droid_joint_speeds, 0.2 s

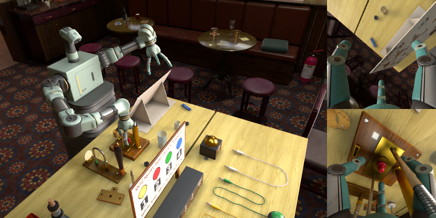R joints 85 30 -92 106 -129 104 -136, 475 -109 78, 2 0 -100, 100 -1 2, 85, tips 0 -50 147, 44 25 147, -43 25 147. L joints 111 54 -73 112 -139 142 -112, 464 301 362, 32 6 -94, -38 -90 -19, 142, tips 0 82 147, 71 -41 147, -71 -41 147. Torso joints 318. Base. Camera 1232 -928 1085, -42 69 -59, 87 50 -3

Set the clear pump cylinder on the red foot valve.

[0.38, 0.00, 0.15, 0.02, 0.23, 0.31, -0.12, 0.40, 0.000, 0.000, 0.000, 0.000, 0.000, 0.000, 0.000, 0.000, 0.000, 0.02, 0.00, -0.01, -0.01, 0.00, 0.01, -0.01, 0.00, 0.000, 0.000, 0.000, 0.000, 0.000, 0.000, 0.000, 0.000, 0.000, -0.005, 0.000, 0.000, 0.00]
